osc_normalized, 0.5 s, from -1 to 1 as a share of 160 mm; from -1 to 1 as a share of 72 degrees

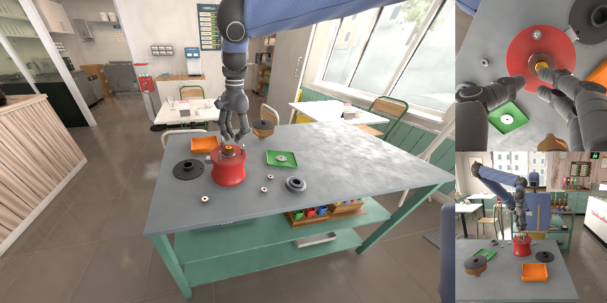R 656 -101 1049, -1 0 -100, 81 58 -1, 15, tips 0 -19 176, 15 19 178, -15 19 178. Camera 144 -15 1335, 82 -10 -57, -12 -99 0

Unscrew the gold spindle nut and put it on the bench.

[0.037, 0.086, -0.044, 0.001, -0.003, -0.164, 0.74, 0.000, 0.000, 0.000, 0.000, 0.000, 0.000, 0.000, 0.000, 0.000]
